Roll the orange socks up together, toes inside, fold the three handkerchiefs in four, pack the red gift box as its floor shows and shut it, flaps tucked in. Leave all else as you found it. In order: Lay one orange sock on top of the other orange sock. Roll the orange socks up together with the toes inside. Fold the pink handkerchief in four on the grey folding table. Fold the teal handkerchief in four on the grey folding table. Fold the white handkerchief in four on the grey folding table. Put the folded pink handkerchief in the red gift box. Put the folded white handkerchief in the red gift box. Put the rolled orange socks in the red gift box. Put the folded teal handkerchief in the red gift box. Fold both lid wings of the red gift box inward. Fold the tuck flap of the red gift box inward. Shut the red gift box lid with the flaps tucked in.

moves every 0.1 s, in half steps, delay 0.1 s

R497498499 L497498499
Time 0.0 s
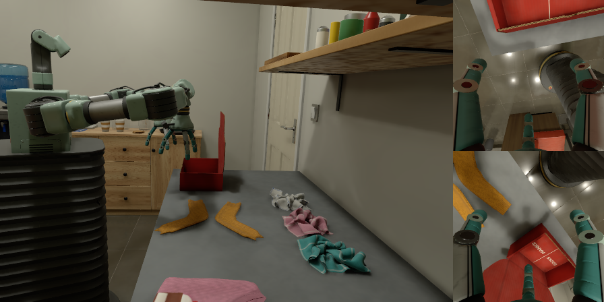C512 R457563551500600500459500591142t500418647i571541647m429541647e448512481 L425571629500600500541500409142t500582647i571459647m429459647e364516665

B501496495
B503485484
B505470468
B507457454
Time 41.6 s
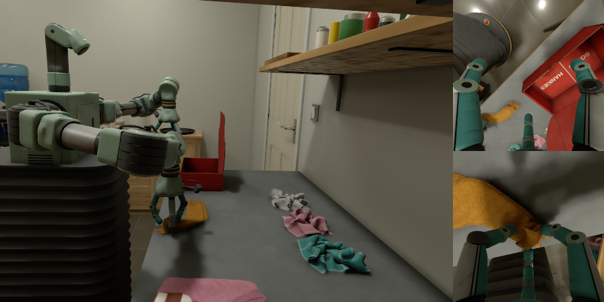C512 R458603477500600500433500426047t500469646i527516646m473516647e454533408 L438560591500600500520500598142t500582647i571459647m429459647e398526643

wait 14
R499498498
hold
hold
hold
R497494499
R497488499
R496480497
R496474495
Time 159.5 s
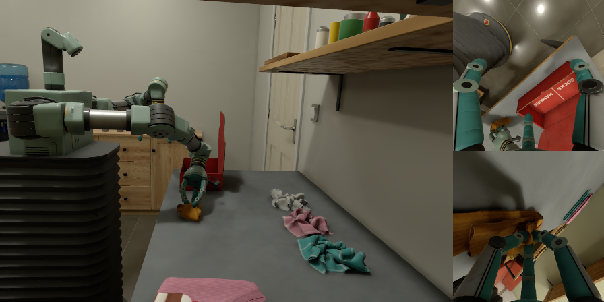C512 R472599506494564423496423436007t500491647i509508649m489507647e445527497 L421560614500600500519500598142t500582647i571459647m429459647e381525666

R501504506502496499500e498514510
R501504506e498516505
R501504506502496499500
R501504506
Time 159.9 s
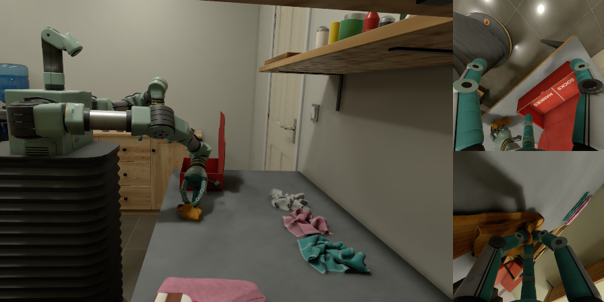C512 R473600507496564424497424436007t500491647i509508649m489507647e445528497 L421560614500600500519500598142t500582647i571459647m429459647e381525666

R500502504500496500500
hold
R497500499
hold
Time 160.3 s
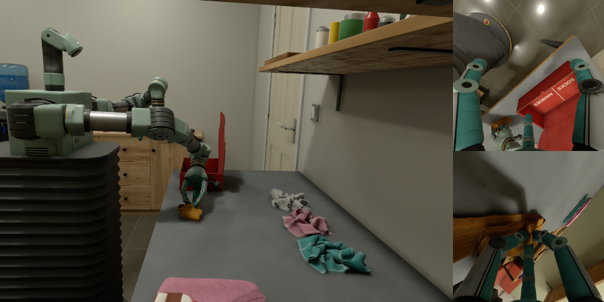C512 R473601508497565424498424435007t500491647i509508649m489507647e445529498 L421560614500600500519500598142t500582647i571459647m429459647e381525666

hold
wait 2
R497496499502500499500i486489491m512492493
R497494499t500504496i493493494m507496495
R498492501504500498500t500495498i503498497m499500498
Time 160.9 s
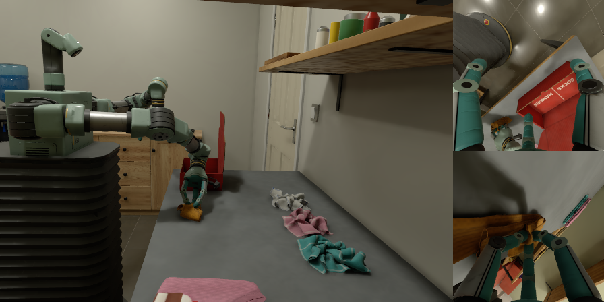C512 R473601508497565424498424435007t500491647i509508649m489507647e445529498 L421560614500600500519500598142t500582647i571459647m429459647e381525666

R498492501506500499500t500490499i508501498m494503499
R499494503508500498500t500490500i508502499m494504500
R498496505511500499500t500492500i507503499m495504500
R497498508511500499500t500498500i503502500m498501500
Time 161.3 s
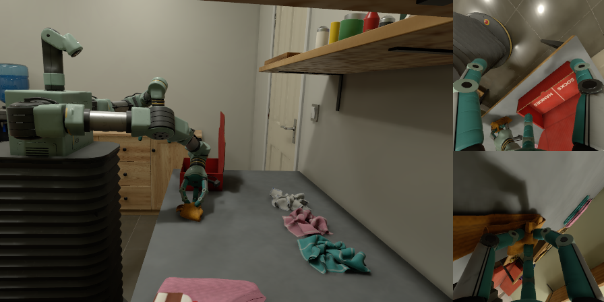C512 R473601508498567425498425433020t500482646i515509646m484509646e445528497 L421560614500600500519500598142t500582647i571459647m429459647e381525666

R498498510511500499500i501501500
R498498510511500499500
R498498510509500500500i499500500
R498498510509502500500
